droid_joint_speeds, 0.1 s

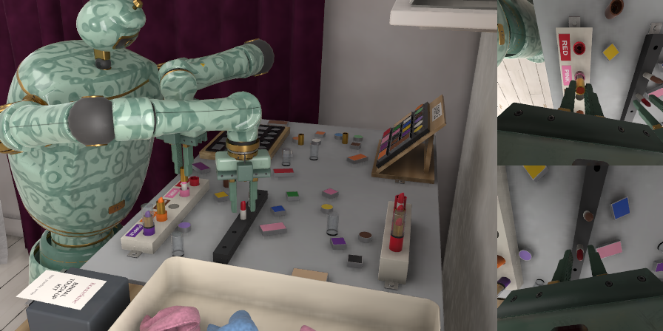R joints 126 11 -103 76 -104 101 -100, 604 -30 53, 0 0 -100, 75 66 0, 29. L joints 129 11 -90 109 142 -106 46, 428 -17 92, 1 1 -100, 100 7 1, 17. Torso joints 129. Base. Camera 1199 -888 590, -52 76 -39, 83 56 0

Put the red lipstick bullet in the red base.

[-0.04, 0.01, -0.01, 0.03, -0.02, -0.04, 0.04, 0.73, -0.06, 0.00, -0.03, 0.04, -0.10, 0.05, 0.01, 0.90, 0.000, 0.000, 0.000, 0.00]
